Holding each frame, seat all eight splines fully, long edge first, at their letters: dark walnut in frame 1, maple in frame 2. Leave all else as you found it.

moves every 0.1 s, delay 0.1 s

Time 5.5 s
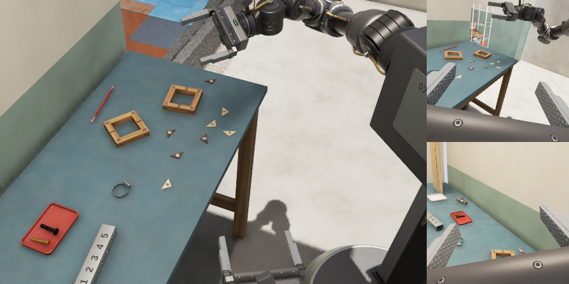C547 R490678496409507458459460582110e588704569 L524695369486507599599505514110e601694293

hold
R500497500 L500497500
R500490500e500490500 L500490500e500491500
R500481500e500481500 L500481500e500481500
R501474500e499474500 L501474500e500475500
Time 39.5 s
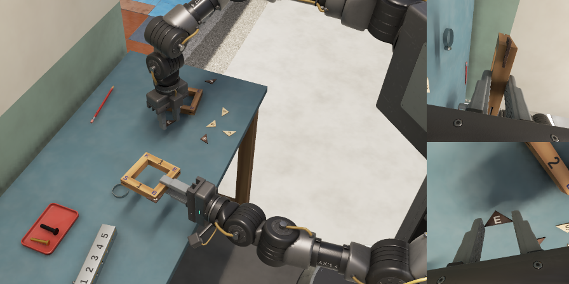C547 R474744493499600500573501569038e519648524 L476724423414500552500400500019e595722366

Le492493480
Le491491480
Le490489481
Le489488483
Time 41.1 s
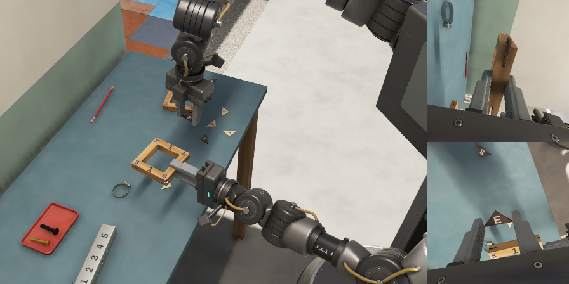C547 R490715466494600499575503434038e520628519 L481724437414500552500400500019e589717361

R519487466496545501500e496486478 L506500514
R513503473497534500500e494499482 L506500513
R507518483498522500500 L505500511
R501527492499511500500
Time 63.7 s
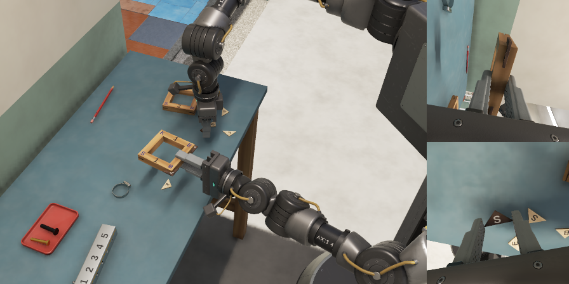C547 R499745488500600500489500599038e526651536 L483725443414500552500400500019e590718365

R494445493500498499500e499458493
R487447486501497499500e494456483
R478456476501497498500e487461469
R470469468501497498500e481470456
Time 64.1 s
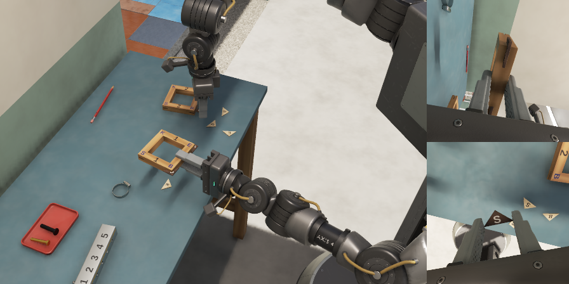C547 R496724485500600500486501599038e526637535 L484724443414500552500400500019e590718365

R462481461501497498500e478478448
R460490459501497498500e478488443
R459494458500497498500
R460495458500496499500
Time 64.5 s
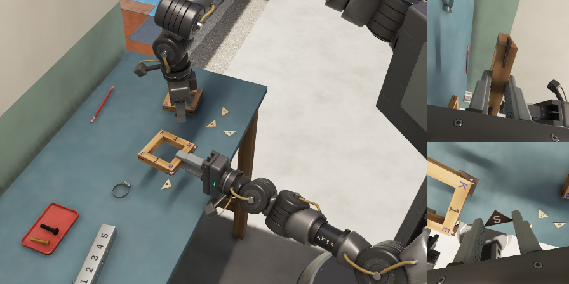C547 R482717470504600501482500598038e518628516 L483725443414500552500400500019e590718366

R460495458500496499500
R460496458500497499500
R462497460500497498500
R465499464e500517415
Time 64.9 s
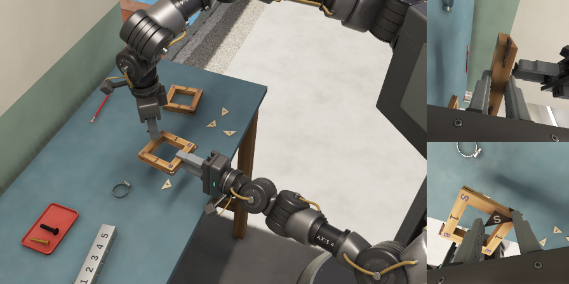C547 R467715454507600501478501598038e513629489 L484725443414500552500400500019e590718365

R470502469501498499500e506524418
R481511478501498500500e505528444
R492521488e502530471
R499525498e499522494
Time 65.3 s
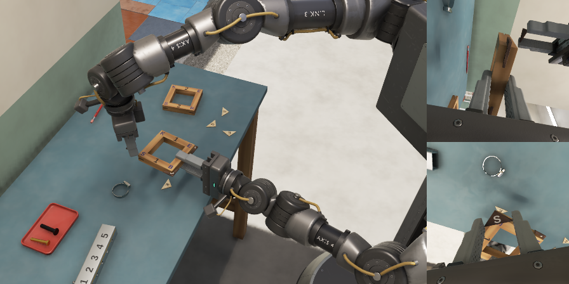C547 R457717442509600502475500597038e514638459 L484725443414500552500400500019e590718365

R501521502e498514501
R501512502e497507503
Re499502502
hold
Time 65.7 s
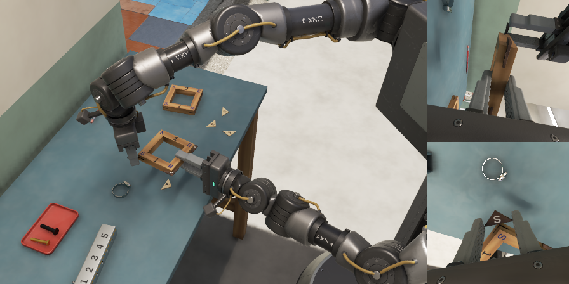C547 R457724442508600502475501597038e514644458 L483725443414500552500400500019e590718365

R501499500
hold
hold
R502500501
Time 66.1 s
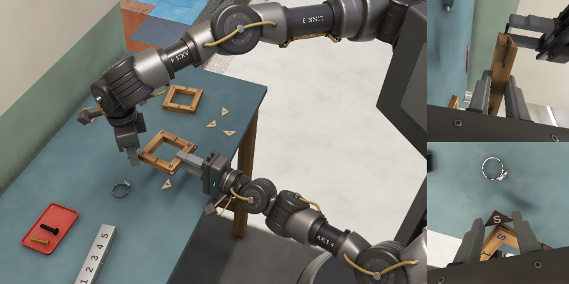C547 R457724442508600502475500597038e514644458 L483725443414500552500400500019e590718365

R506500501
R507500501
hold
R503500500
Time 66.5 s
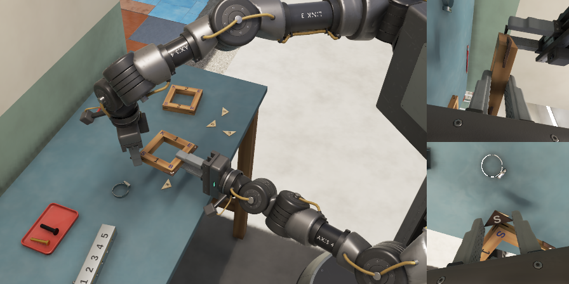C547 R459724443508600502475500597038e513642461 L484725443414500552500400500019e590718365

R502501499e499503499
R502502499
R502503500
R502504500500500500500
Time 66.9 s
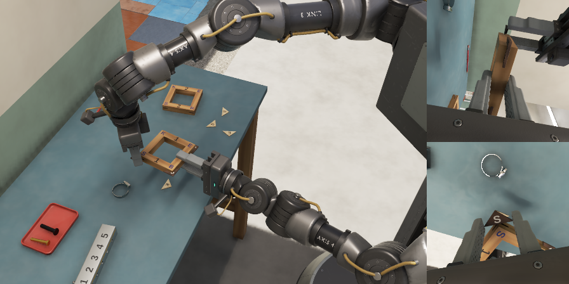C547 R459725443508600502475500597038e513643461 L484725443414501552500400500019e590718365

R502504501500500501500
R503503501499500502500
R503500501499500503500
R503498500499500504500
